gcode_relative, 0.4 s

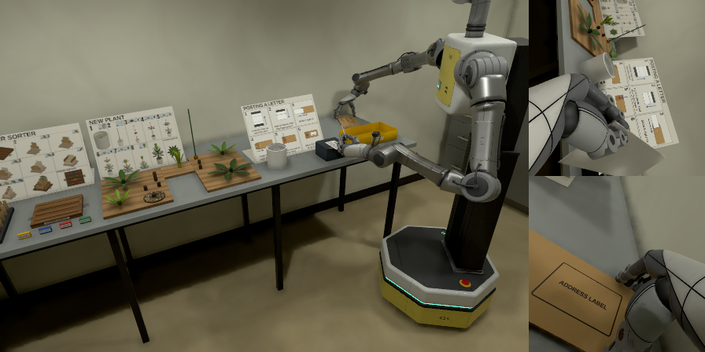R 488 -716 777, -1 12 -99, 97 24 2, 104, tips 8 -14 131, 25 110 135, 6 113 135, -11 110 131. L 510 72 943, 18 -97 13, -94 -13 32, 0, tips 18 -45 133, 25 -59 134, 7 -58 134, -11 -70 130. Base. Camera 580 1543 1530, 18 -86 -47, -98 -18 -5

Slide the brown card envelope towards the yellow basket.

T1 G91 G1 X-0.2 Y-0.1 Z1.9 A0.0 B0.0 C0.0 S97.0
T1 M100 (thumb) 1.9 -10.9 -1.9
T1 M100 (index) 0.3 7.0 -1.0
T1 M100 (middle) -0.5 1.3 -0.2
T1 M100 (ring) -0.2 3.3 -0.9
T2 G91 G1 X1.7 Y8.7 Z-3.6 A-0.7 B2.0 C1.5 S0.0
